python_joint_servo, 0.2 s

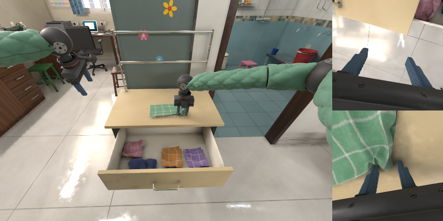R joints 96 34 -109 101 -89 73 -113, 779 -98 818, 0 0 -100, -3 -100 0, 38. L joints 118 68 -109 120 88 -80 -37, 704 372 1051, 30 1 -96, -95 -3 -30, 78. Torso joints 591. Base. Head 0 39. Camera 148 3 1361, 77 0 -64, 0 -100 0
right.servo_j([1.670, 0.601, -1.909, 1.757, -1.546, 1.271, -1.971])
right.gripper.move(0.038)
left.servo_j([2.062, 1.182, -1.910, 2.093, 1.538, -1.397, -0.639])
left.gripper.move(0.078)
torso.move(0.591)
base.move(0.000, 0.000, 0.000)
head.move(0.002, 0.680)

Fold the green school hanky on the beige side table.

right.gripper.move(0.032)
